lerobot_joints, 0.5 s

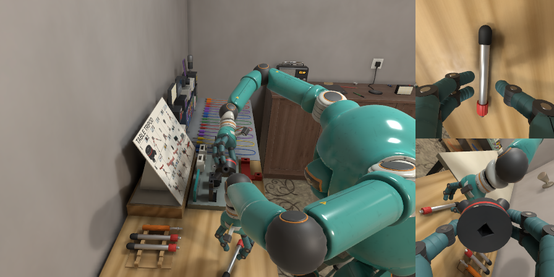R joints 109 74 -90 118 -17 23 133, 446 7 255, 1 92 -39, 49 34 80, 56, tips 0 -38 145, 12 35 146, -12 35 146. L joints 105 66 -93 122 -95 71 58, 410 164 58, 0 2 -100, 93 -37 -1, 27, tips 0 23 146, 12 -22 147, -12 -22 147. Torso joints 415. Base. Camera 453 751 747, 6 -88 -47, -100 -8 1
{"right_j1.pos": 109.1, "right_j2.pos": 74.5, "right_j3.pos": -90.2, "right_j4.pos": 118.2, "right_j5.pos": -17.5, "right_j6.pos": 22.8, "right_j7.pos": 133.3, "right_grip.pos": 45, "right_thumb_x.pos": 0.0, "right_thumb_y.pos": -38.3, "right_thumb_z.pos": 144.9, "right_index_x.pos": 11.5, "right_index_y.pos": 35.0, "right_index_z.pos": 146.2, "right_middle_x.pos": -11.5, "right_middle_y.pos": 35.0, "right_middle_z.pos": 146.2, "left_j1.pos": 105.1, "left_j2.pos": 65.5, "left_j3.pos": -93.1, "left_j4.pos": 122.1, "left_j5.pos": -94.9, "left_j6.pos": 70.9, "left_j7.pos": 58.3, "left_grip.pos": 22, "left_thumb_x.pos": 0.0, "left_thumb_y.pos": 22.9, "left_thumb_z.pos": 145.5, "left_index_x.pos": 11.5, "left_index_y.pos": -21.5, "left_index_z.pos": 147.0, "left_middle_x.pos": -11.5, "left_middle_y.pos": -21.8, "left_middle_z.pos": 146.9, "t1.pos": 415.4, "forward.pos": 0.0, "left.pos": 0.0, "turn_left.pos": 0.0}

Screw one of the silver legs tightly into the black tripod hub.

{"right_j1.pos": 109.1, "right_j2.pos": 74.5, "right_j3.pos": -90.2, "right_j4.pos": 118.2, "right_j5.pos": -17.5, "right_j6.pos": 22.8, "right_j7.pos": 133.2, "right_grip.pos": 33, "right_thumb_x.pos": 0.0, "right_thumb_y.pos": -0.1, "right_thumb_z.pos": 131.2, "right_index_x.pos": 11.5, "right_index_y.pos": 4.2, "right_index_z.pos": 136.4, "right_middle_x.pos": -11.5, "right_middle_y.pos": 3.2, "right_middle_z.pos": 136.4, "left_j1.pos": 101.1, "left_j2.pos": 63.4, "left_j3.pos": -94.7, "left_j4.pos": 120.5, "left_j5.pos": -100.0, "left_j6.pos": 68.4, "left_j7.pos": 59.7, "left_grip.pos": 22, "left_thumb_x.pos": 0.0, "left_thumb_y.pos": 22.9, "left_thumb_z.pos": 145.4, "left_index_x.pos": 11.5, "left_index_y.pos": -21.8, "left_index_z.pos": 147.1, "left_middle_x.pos": -11.5, "left_middle_y.pos": -22.1, "left_middle_z.pos": 147.0, "t1.pos": 415.5, "forward.pos": 0.0, "left.pos": -0.1, "turn_left.pos": 0.0}
